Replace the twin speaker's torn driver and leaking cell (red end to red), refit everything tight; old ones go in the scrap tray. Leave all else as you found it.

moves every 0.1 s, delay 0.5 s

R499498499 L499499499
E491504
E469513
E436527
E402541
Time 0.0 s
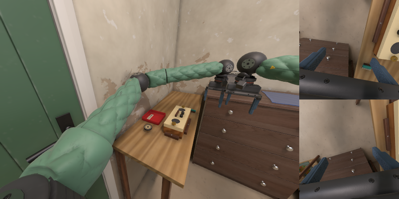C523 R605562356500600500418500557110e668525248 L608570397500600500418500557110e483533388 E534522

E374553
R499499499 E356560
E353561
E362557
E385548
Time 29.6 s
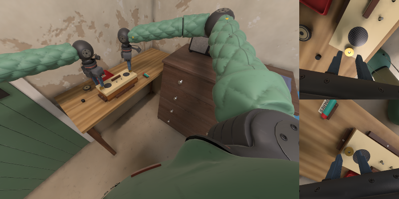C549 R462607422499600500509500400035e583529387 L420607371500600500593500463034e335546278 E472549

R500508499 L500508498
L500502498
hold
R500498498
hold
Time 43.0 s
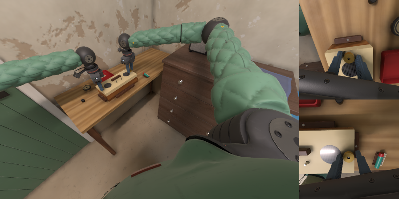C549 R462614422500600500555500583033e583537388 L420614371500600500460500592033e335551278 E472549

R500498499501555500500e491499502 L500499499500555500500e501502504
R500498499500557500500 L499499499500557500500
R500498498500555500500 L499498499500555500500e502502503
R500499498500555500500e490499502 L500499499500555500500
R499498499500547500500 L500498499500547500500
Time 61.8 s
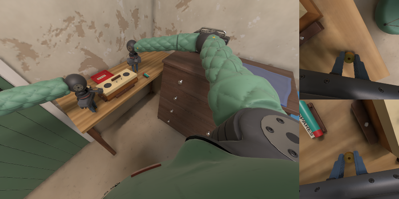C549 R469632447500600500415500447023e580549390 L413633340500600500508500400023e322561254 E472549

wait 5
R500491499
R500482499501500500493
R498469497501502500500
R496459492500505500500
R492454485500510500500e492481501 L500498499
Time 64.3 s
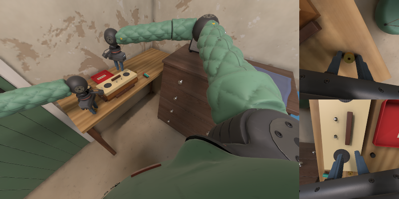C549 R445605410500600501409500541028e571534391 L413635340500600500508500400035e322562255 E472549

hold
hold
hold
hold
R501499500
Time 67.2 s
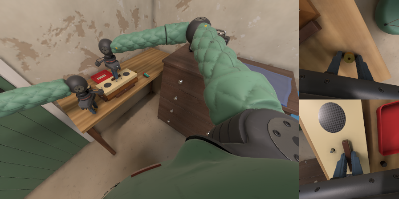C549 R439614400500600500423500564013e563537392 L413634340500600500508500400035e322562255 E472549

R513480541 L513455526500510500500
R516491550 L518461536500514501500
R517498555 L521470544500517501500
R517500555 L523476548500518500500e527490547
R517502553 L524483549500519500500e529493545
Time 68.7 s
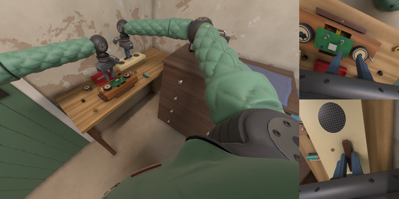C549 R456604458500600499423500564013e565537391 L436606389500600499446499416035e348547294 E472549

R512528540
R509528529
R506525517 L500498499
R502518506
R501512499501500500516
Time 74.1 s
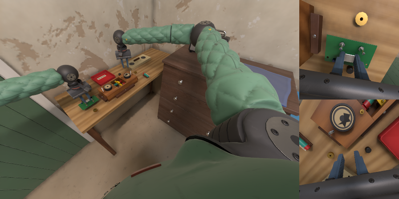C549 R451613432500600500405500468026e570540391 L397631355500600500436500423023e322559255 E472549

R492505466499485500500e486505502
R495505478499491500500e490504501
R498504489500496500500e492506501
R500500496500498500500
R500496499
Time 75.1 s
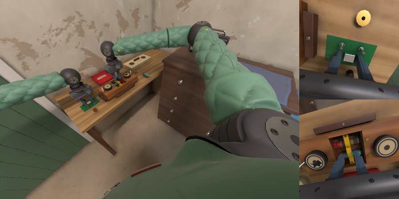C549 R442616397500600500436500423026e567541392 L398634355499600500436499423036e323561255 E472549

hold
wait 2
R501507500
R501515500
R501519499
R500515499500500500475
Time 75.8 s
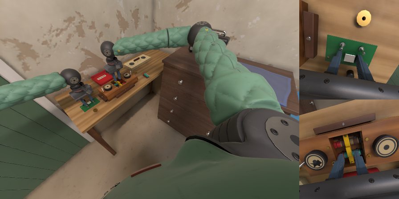C549 R442617397500600500436500423026e567541392 L398635355499600500436499423036e323561255 E472549

R500509499
hold
hold
R501497499
R501489499
R500478501
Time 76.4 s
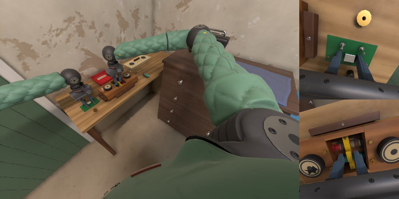C549 R442624397500600500436500423026e566545392 L398635355499600500436499423036e323561255 E472549

R500470512
R501469525e494490500
R501476539e493492500
R501485549e489499501 L500498500
R501494552e488504501 L500493500
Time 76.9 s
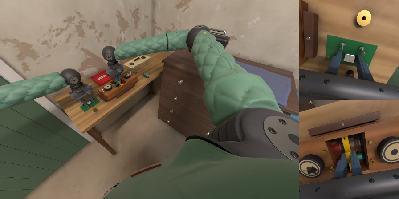C549 R442622397500600500436500423011e566545392 L398635355499600500436499423036e323561255 E472549

R501498552 L501484500500500500531
R501504553 L504469501500502500500
R501508552 L508456506500505500500
R502514549 L516452514501512500500e509480521
R502521547 L523456522500518500500
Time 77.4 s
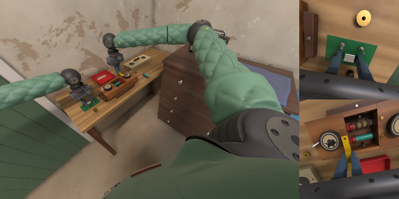C549 R442611415500600499436500423011e566540392 L398634355499600500436499423036e323561256 E472549

R501529541 L529466529500522500500
R500535532 L533476533500525500500
R501533521 L536483535500527500500e529497547
R501527510 L537488535500528500500e531496546
R501518502 L537493535500529500500
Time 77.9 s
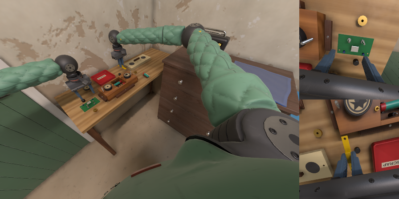C549 R442616443500600499436500423011e559543393 L402616360500600500427500431067e324554259 E472549

R501513498501500500515 L537498535500529500500
L536501536501528500500
R499501498500500500500 L535505536501528500500e537508540
L534508535501528500500e538509538
L533509532500526500500e538509535
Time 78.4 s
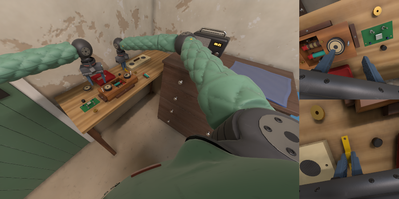C549 R443632455500600500436500423011e552551392 L420607377500600500404500472067e336548279 E472549

L525511524500520500500e531511527
R500496499e490503499 L516508516501513500500
L506505506501506500500
L502501500
hold
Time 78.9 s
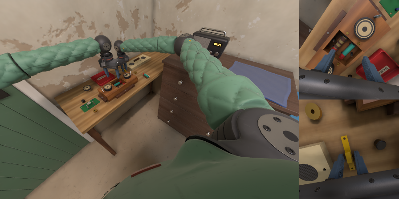C549 R442635455500600500436500423026e551554392 L438609396500600500403500523067e354549299 E472549

hold
hold
L500498499
R499498498
hold
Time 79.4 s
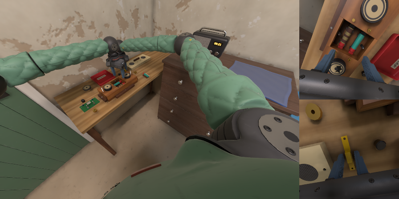C549 R442634455500600500436500423026e551553392 L444613402499600500408500538067e362550306 E472549

L499498498
hold
hold
hold
L505498505
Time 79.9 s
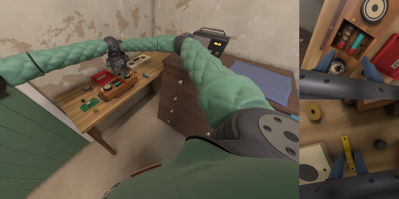C549 R442634455500600500436500423026e551553392 L444613402499600500408500538067e362550306 E472549

L512498511
L520499519
L525499524
L522498521
L515498514
L507498506
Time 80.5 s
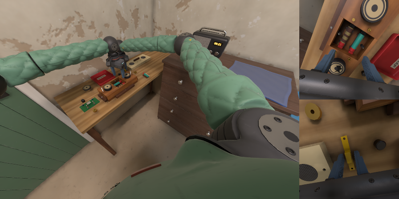C549 R442634455500600500436500423026e551553392 L445612403499600500408500538067e363550307 E472549

L502498501
hold
hold
L500506499
L500514499e505511502
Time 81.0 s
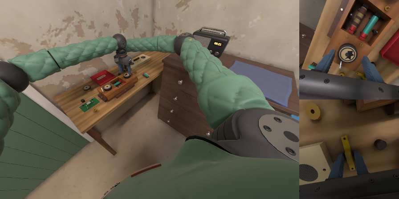C549 R442634454500600500436500423026e550553392 L455613413499600499408500538067e375552315 E472549

L500516498
L500511498
L500506498
hold
hold
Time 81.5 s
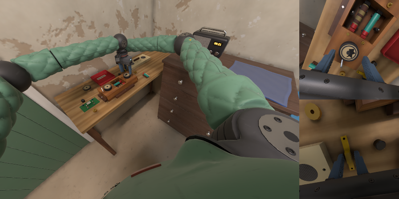C549 R442634455500600500436500423026e550553392 L456613414499600500408499538067e376552316 E472549

L500498499500500499460
L500498499500500499460
L499499498500500500460
L499498498500500500460
L500498499500500500490
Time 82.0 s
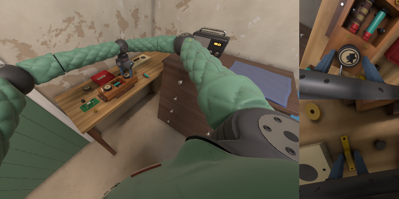C549 R442635454500600500436500423026e550553392 L456620414499600500408500538067e376555315 E472549

L500498499501500500490
L500496498501500500490
L499491498
L500484499
L500477499
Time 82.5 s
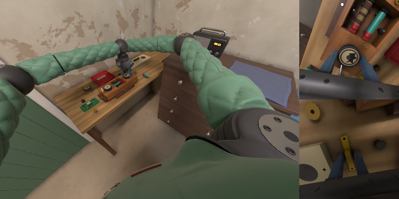C549 R442635454500600500436500423026e550553392 L456620414500600500408500538054e376556315 E472549

L495476500
L484477503e500492501
L471486507e497497499
L460495510e494503497
L454505512e494507497
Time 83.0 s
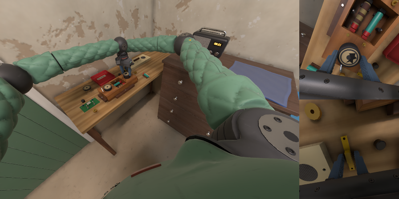C549 R442635454500600500436500423026e550553392 L456616414500600500408500538054e375554315 E472549

L451510513
L453513513
L453515512
L457516511
L460517510
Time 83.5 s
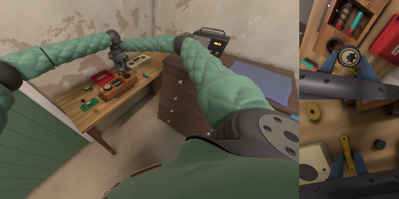C549 R442634455500600500436500423026e550553392 L443609418500600500408500538054e372549313 E472549

L467516508
L477514505e507510505
L488509502e509509507
Le510507507
L499499499
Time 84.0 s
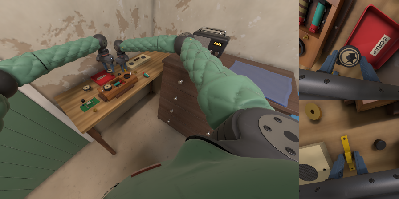C549 R442634454500600500436500423026e551553392 L419617425501600500408500538054e366554309 E472549

hold
hold
L499503498
L498508498
L498510498
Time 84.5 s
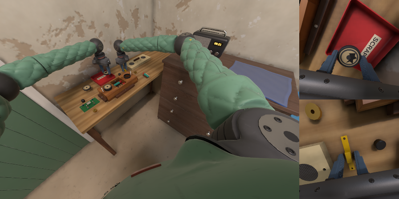C549 R442634454500600500436500423026e551553392 L411623427500600500408500538054e365557308 E472549

L499508499500501500513
L499504499
L500501499500500500500
hold
L500498498
hold
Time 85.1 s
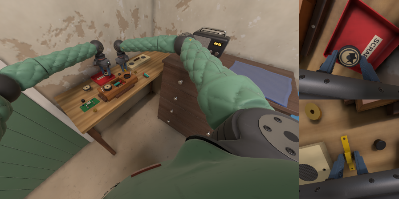C549 R442634454500600500436500423026e551553392 L410626427500600500408500538054e365559308 E472549

hold
hold
L500493499
L499488497
L492482487e494495495
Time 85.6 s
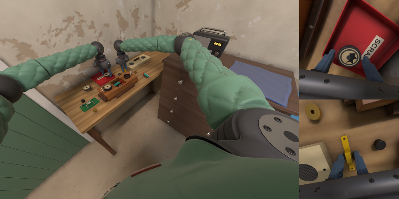C549 R442634454500600500436500423026e551553392 L410628427500600500408500539067e366560308 E472549

L483480474e482493487
L475484462e470495475
L470490454
L467497450
L467499450
L468503450e468504462
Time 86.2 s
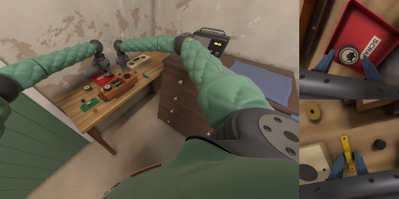C549 R442634454500600500436500423026e551553392 L409624425500600500408500539067e363557306 E472549

L471503454
L477502464
L485502475
L492501487
L498500495
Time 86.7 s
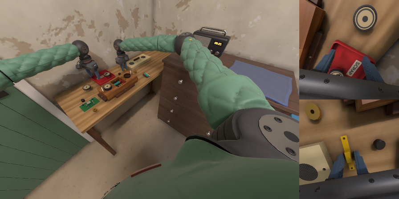C549 R442633455500600500436500423026e551552392 L394619404500600501408500539067e342554287 E472549

hold
hold
L500506498
L499514498
L499517498
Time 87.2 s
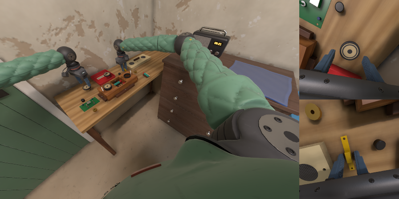C549 R442633455500600500436500423026e551553393 L384621388500600500408500539067e332554272 E472549

L499512499
L500506499
hold
hold
L501498499500500500460
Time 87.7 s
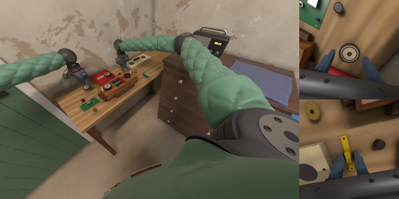C549 R442633455500600500436500423026e551553393 L383624387500600500408500539067e331556272 E472549

L500499499500500500460
L500499499500500500460
L500499499500500500460
L500499499500500500490
L501499499500500500490
L501495499500500500490
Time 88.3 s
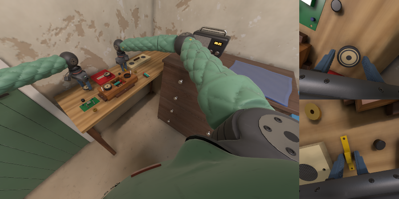C549 R442633455500600500436500423026e551553393 L383628387500600500408500539067e331558272 E472549

L501490499e504498506
L507482501e506492510
L516475505e510491516
L529472510
L540472514
L548477516
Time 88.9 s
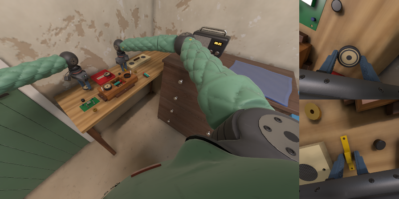C549 R442633455500600500436500423026e551553393 L383627387500600500408500539054e332558272 E472549

Re487507500 L551480518e529495538
L551484518e532495539
L551486518e533497537
L552488518
L552489517
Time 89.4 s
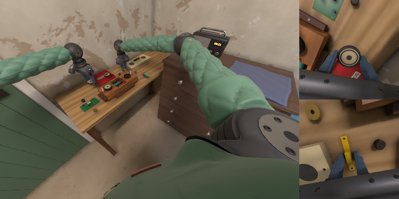C549 R442634455500600500436500423026e551553393 L396616392500600500408500539054e336553279 E472549

L553491517
L553492518e541502535
L551494518e543501534
L550496517e543503532
L541500513e536507525
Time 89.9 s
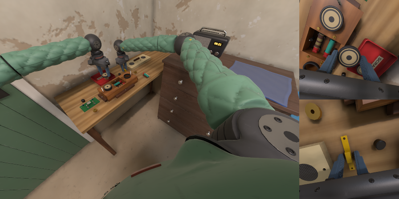C549 R442634455500600500436500423026e551553392 L423609402500600499408500539054e350549295 E472549

L530502510501500500500e528507520
L515503505
hold
hold
L500498498
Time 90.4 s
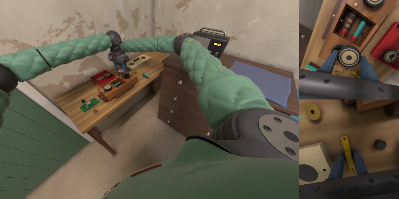C549 R442635454500600500436500423026e550553392 L450608412500600499408500539054e369549311 E472549

hold
hold
L500503499
L499509498
L499515498
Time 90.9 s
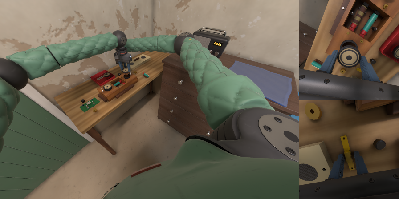C549 R442634454500600500436500423026e550553392 L456609414500600500408500539054e375549315 E472549

L499516499
L500514499501500500500
L500510498
L500508498
L500507498
